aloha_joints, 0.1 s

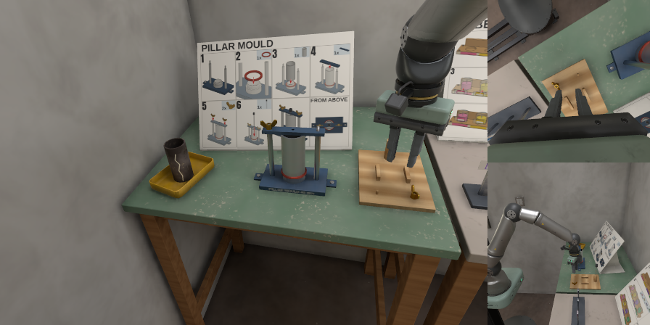R joints -16 27 -7 99 4 54 30, 548 99 104, 0 0 -100, 38 93 0, 26. Torso joints 438. Camera 8 213 460, 77 30 -57, 29 -95 -11
[-0.284, 0.471, -0.118, 1.736, 0.067, 0.938, 0.526, 0.23, 0.438]

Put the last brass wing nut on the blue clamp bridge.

[-0.206, 0.495, -0.088, 1.790, 0.056, 0.859, 0.322, 0.23, 0.438]
